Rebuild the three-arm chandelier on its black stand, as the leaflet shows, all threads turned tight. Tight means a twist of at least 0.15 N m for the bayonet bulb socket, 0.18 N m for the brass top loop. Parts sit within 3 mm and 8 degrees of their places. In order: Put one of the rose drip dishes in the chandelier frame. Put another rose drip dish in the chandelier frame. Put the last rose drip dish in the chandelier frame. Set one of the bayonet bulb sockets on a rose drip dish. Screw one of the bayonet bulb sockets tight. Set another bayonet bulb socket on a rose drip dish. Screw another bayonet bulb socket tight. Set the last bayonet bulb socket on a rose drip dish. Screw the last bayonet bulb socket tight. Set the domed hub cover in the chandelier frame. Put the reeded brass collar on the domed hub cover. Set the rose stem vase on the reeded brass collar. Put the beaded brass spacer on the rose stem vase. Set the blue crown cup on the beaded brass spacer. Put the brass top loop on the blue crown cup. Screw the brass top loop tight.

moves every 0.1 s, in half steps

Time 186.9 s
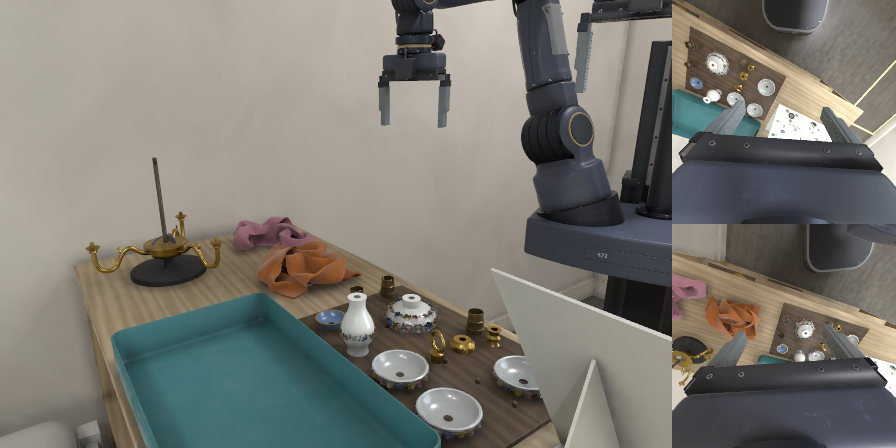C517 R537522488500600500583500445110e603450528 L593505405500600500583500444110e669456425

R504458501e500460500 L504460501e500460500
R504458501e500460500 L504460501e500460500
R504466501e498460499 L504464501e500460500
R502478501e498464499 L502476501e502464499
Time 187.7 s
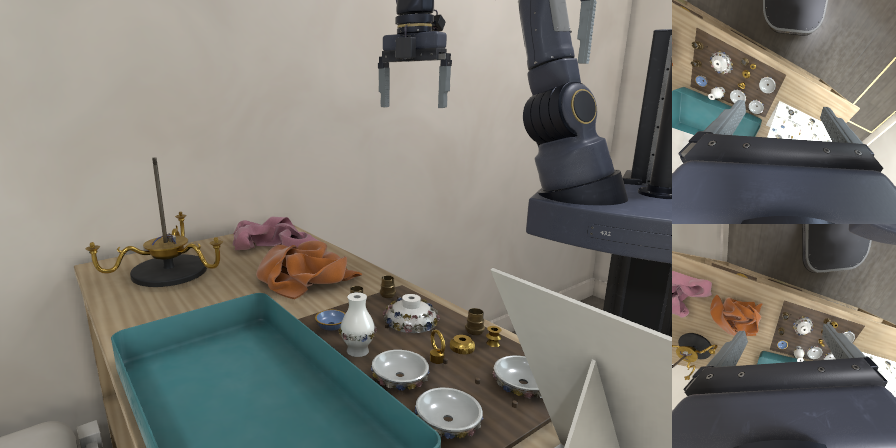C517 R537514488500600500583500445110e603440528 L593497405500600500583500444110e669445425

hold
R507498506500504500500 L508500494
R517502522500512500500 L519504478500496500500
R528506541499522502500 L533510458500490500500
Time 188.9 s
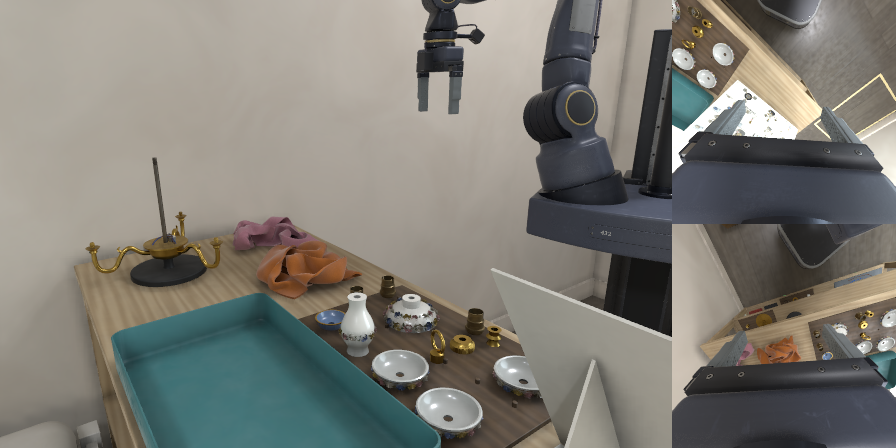C517 R556519521500600499534499406110e630441532 L625508367500600501596500471110e686444415

R543512573502540501500 L596520436498480499500
R545512574500540500500 L602520444500480500500
R542510571500538500500 L604518451500480500500
R537508565502534501500 L606516458500480500500
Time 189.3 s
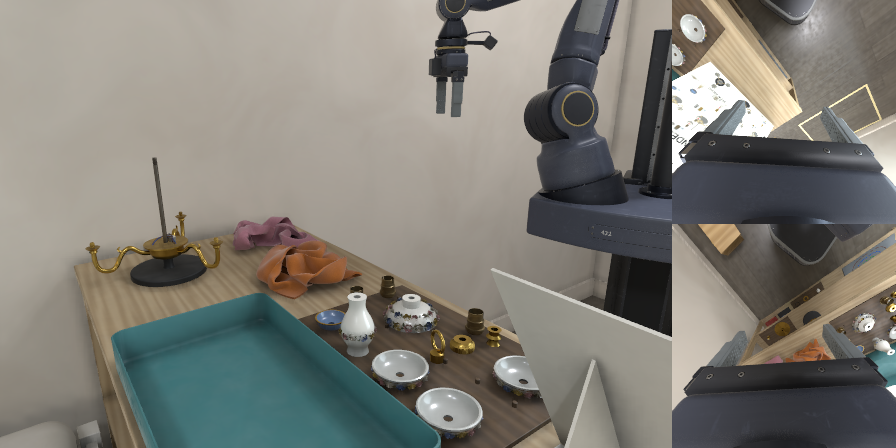C517 R565522536500600499505499400110e639442529 L647513355500600500599500486110e695443414

R529508550502526499500e513498477 L610514467500480500500
R520504533501518498500 L614512475498480499500
R510502515 L614510481498482499500
R503500505500502500500 L614508487500484500500
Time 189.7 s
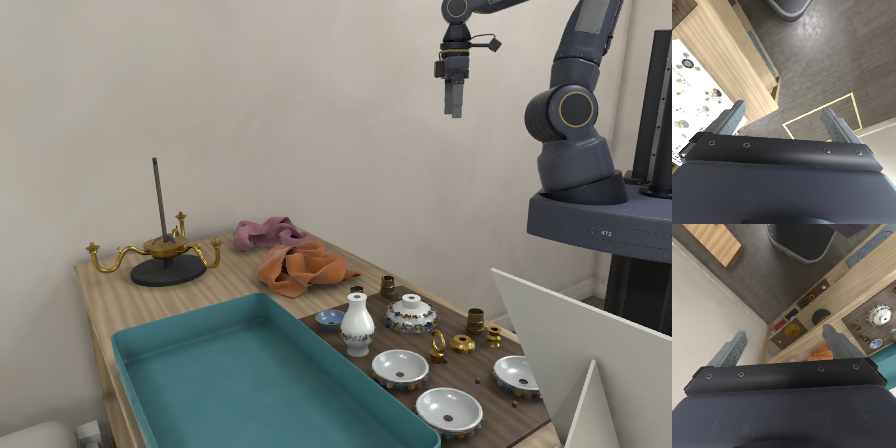C517 R568523542500600500494500400110e641442526 L672516350499600500600501500110e706442418

L615508492500482500500
L616508494501482498500
L609508496501484498500
L595506496500486500500
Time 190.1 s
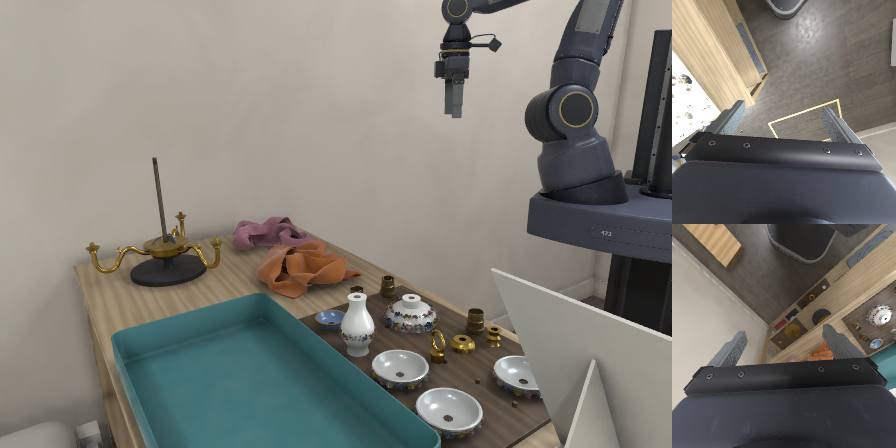C517 R568523542500600500494500400110e641442526 L696518348500600500599500513110e714442422

L570504497500490500500
L542502498501494498500
L517500499
hold
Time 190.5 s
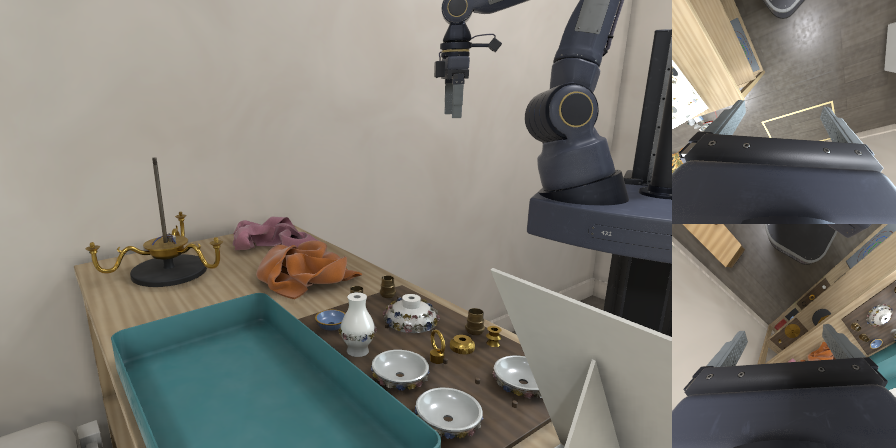C517 R568523542500600500494500400110e641442526 L704518348500600500599500516110e716442423

hold
hold
hold
L499498502
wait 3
B500498495
B501493486
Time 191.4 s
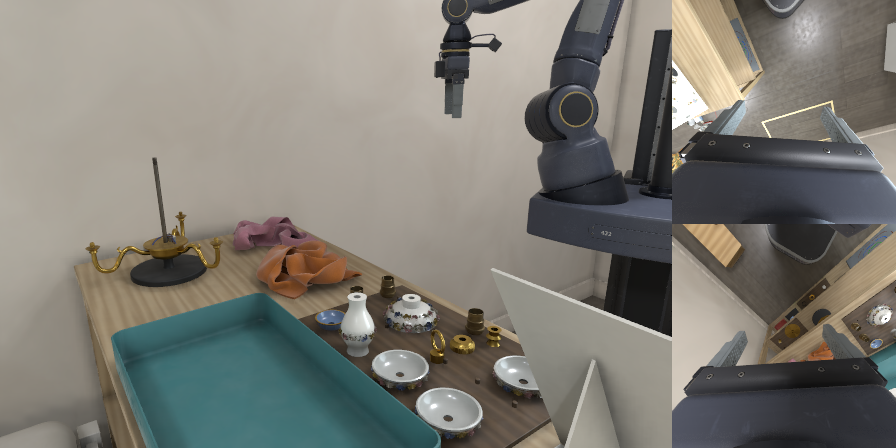C517 R569523543500600500493500400110e641442526 L703518348500600500599500516110e715442423

B502487474
B503481464
B503476453
L497498503 B503472444
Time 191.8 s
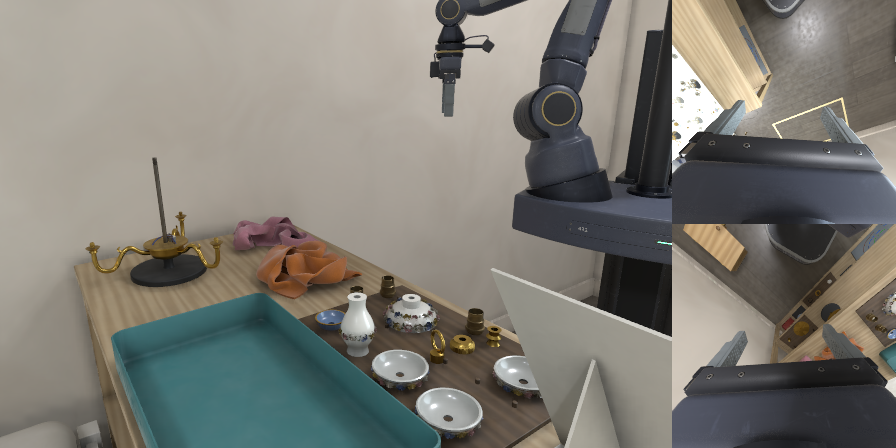C517 R567523556500600500483500401110e638442532 L681518348500600500600500505110e701442422

B503467435
B504465430
B504462425
B504460421
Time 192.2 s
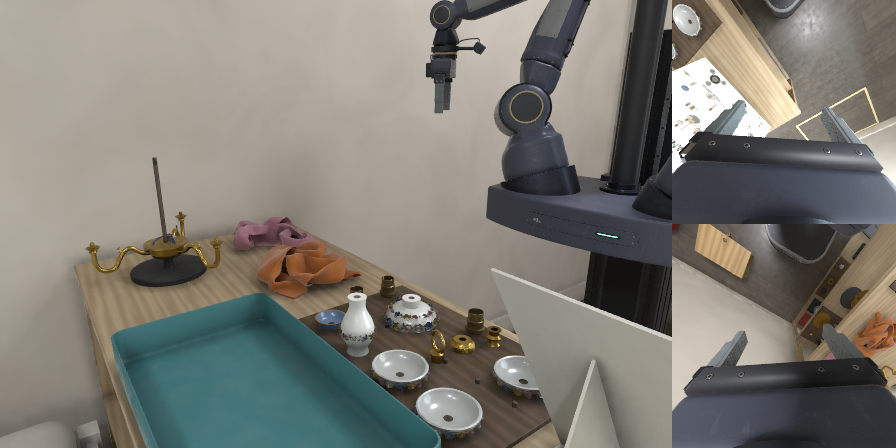C517 R570523582500600500463500407110e635442544 L638518356500600501599500485110e673442423

R500500504 B503460422
B503462424
B504463425
B504465430
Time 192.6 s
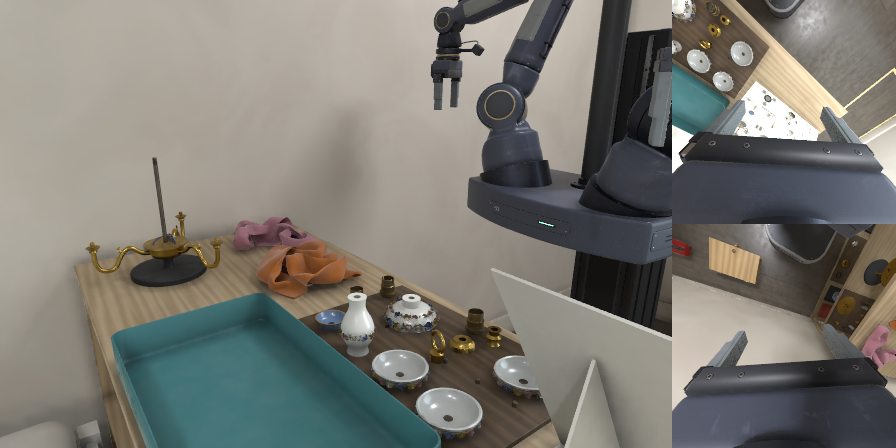C517 R580523610500600500443500418110e634442558 L594518374500600500593500463110e644442432

B503468436
B503473447
B503477454
B502483466
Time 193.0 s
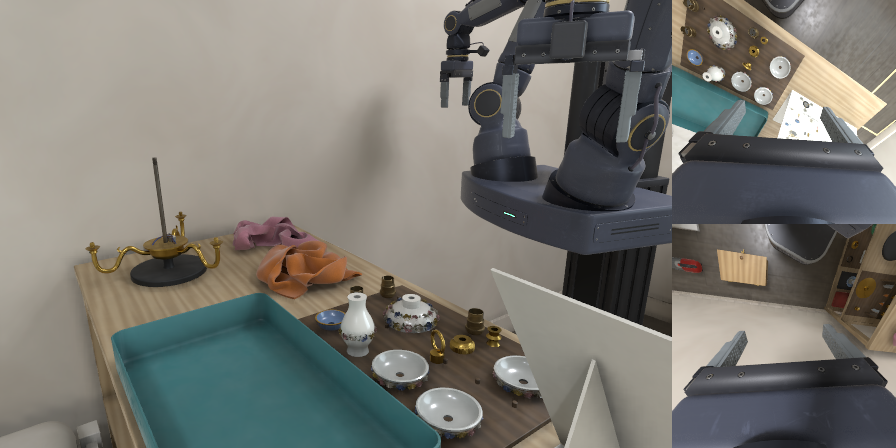C517 R590523630500600500430500429110e635442569 L564518395501600500585500447110e623442442

B502489477
B501494488
B502497493
B506497488
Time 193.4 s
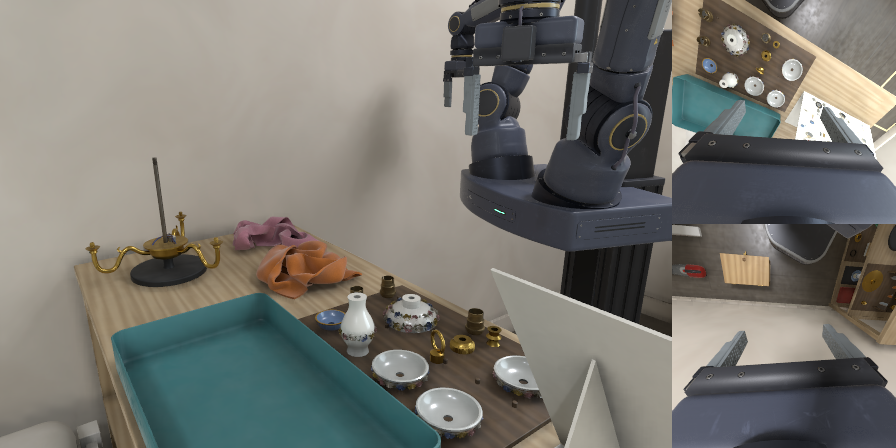C517 R594523634500600500426500432110e635442572 L557518401500600500582500443110e618442446

B511495476
B517491464
B521488454
B525485446
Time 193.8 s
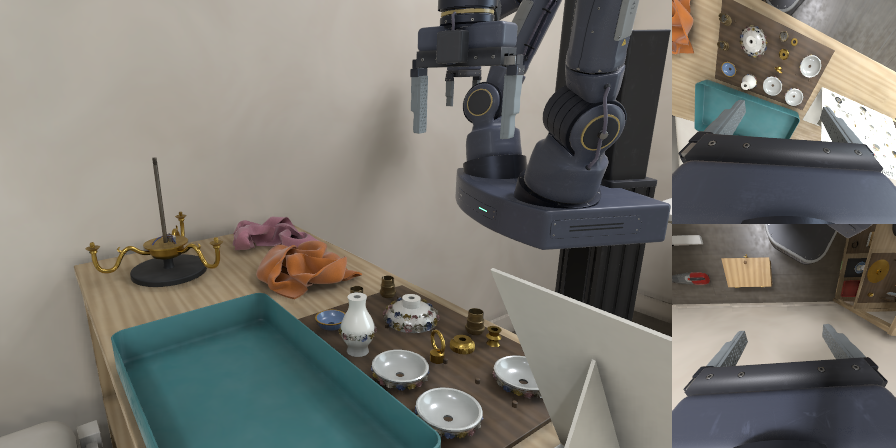C517 R598523639500600500420500440110e632442573 L537518410500600500576500435110e602442450

B529483437
B532481429
B533480426
B535479423
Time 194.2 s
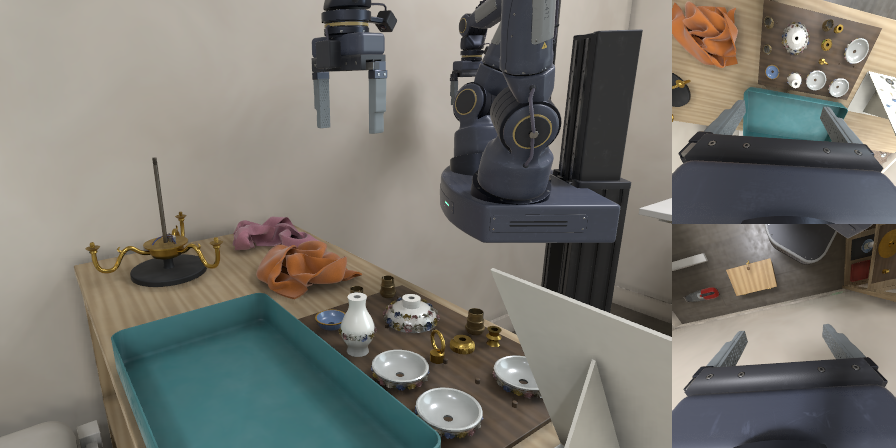C517 R606523648500600500409500458110e627442577 L500518437500600500562500421110e572442462

B536479421
B536479421
B534479424
B532480428
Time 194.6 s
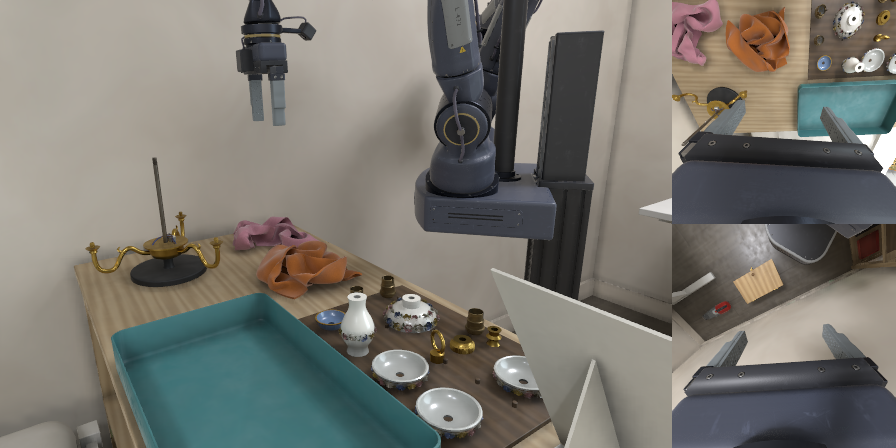C517 R618523657500600500402500480110e621442582 L466518475501600500542500409110e542442483

B529482435
B526485444
B522488452
B517491463
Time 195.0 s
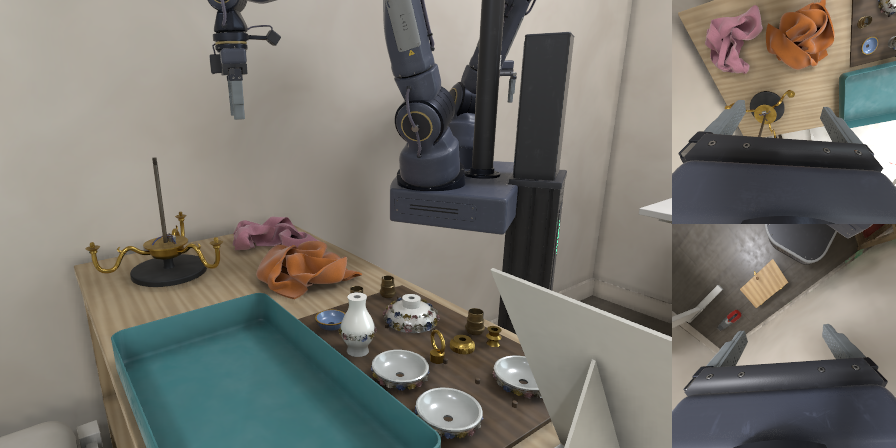C517 R628523661500600500400500497110e618442587 L447518509501600500525500403110e523442503

B512493474
B507496485
hold
hold
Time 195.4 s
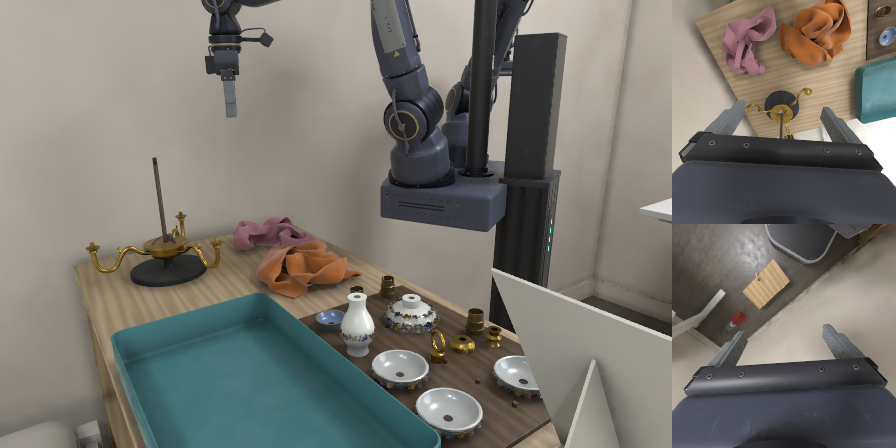C517 R631523662500600500400500503110e618442588 L442518520500600500520500402110e518442510

hold
hold
hold
E504500
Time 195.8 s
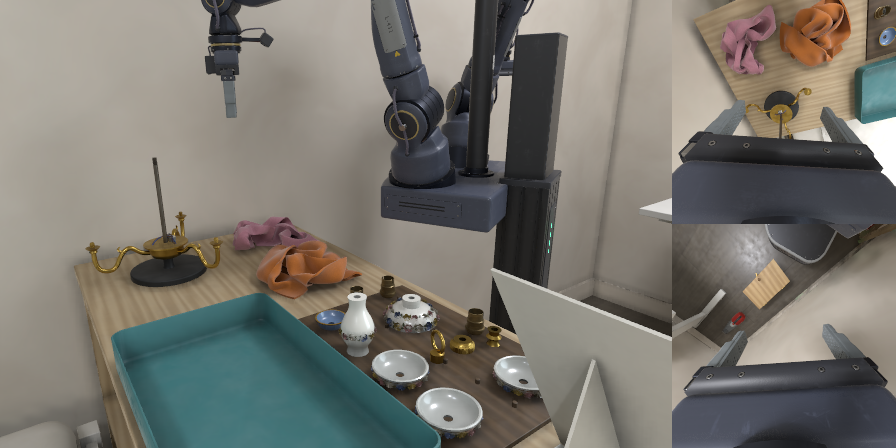C517 R631523662500600500400500502110e618442588 L442518520500600500520500402110e518442510

E519501
E543502
E572503
E600504
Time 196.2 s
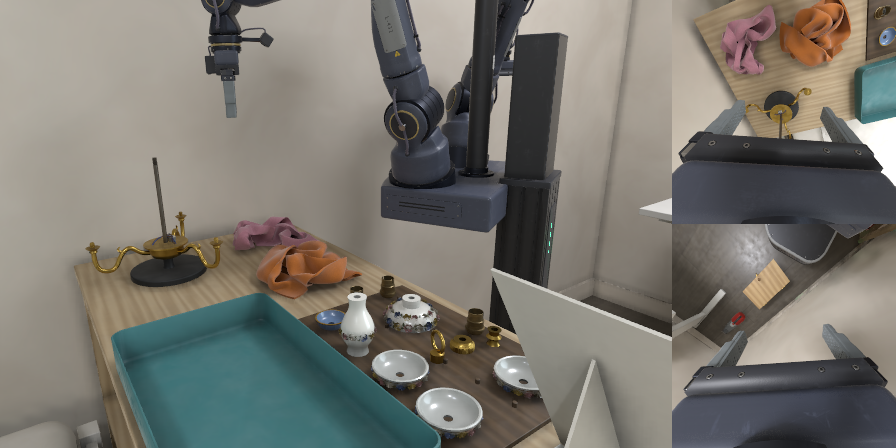C517 R631523662500600500400500502110e618442588 L442518519500600500520500402110e518442510

E625506
E644507
E659507
E667507
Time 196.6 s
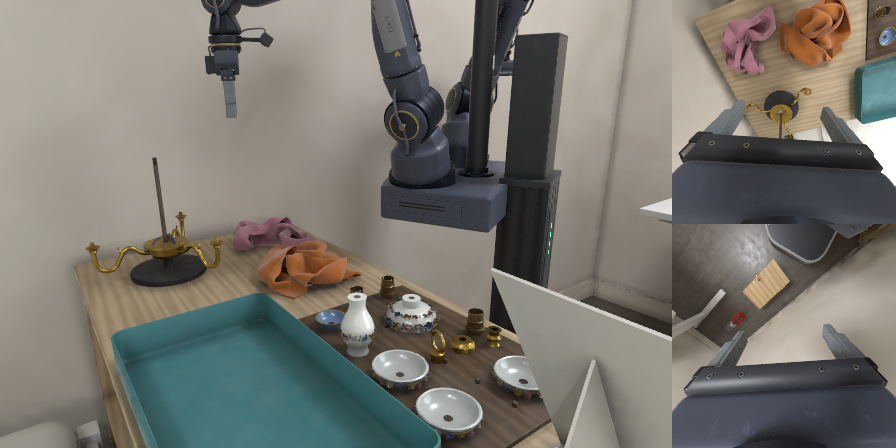C517 R631523662500600500400500502110e618442588 L442518519500600500520500402110e518442510

E671508
E667508
E656507
E640506
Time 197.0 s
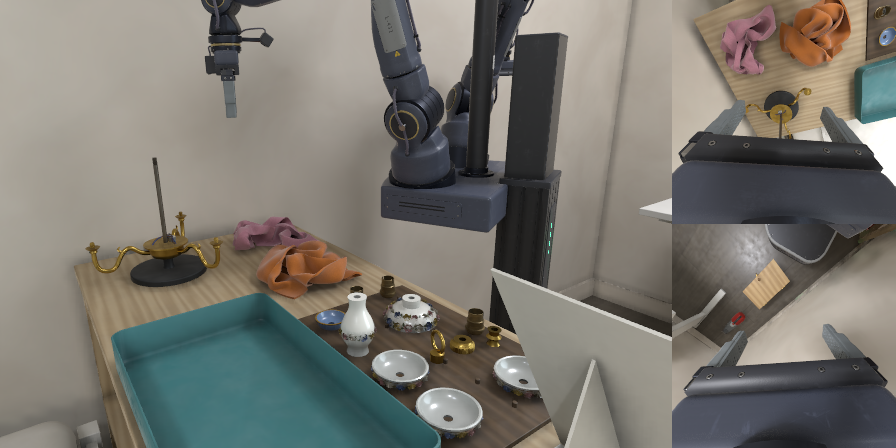C517 R631523662500600500400500502110e618442588 L442518519500600500520500402110e518442510

E617505
E591504
E561503
hold
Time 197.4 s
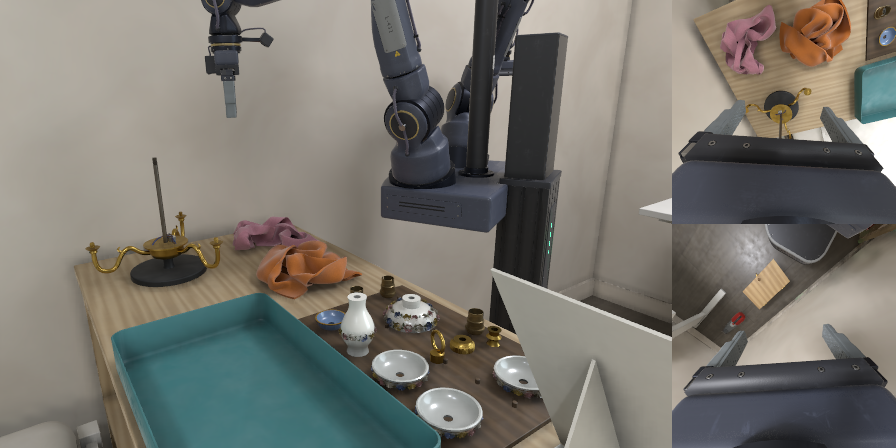C517 R631523662500600500400500502110e618442588 L442518519500600500520500402110e518442510

hold
hold
hold
hold
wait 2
